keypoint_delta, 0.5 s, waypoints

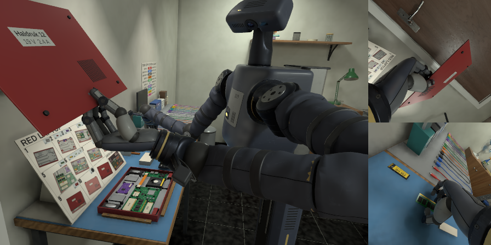R -203 514 1363, 0 100 0, 17 0 99, 25, tips 17 20 106, 16 75 108, 7 44 74, -10 40 66, -21 39 60. L -155 79 389, -50 -86 9, 86 -50 6, 0, tips 15 -41 124, 21 -53 125, 4 -51 125, -11 -48 118, -28 -53 108. Base. Camera 522, 1 29 96, 100 -4 0

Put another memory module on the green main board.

R500513499498501496500501505t500500500m500500499r500500499l500500500 L500500500500499500500499500t502462477i498521489m502513493r500502498 B500500500
